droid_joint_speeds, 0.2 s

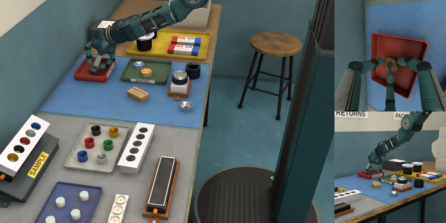R joints 5 34 29 -99 -13 -68, 674 -80 30, 44 -6 -90, -82 39 -42, 40, tips 0 -28 153, 25 14 152, -25 14 153. Torso joints 788. Base. Camera 189 1126 736, 14 -80 -59, -99 -17 0

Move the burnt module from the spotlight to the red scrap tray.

[0.00, 0.00, 0.00, -0.01, 0.00, 0.01, 0.66, 0.000, -0.025, 0.001, 0.021, 0.013, 0.000, -0.016, 0.013, 0.000, 0.000, 0.000, 0.000, 0.00]
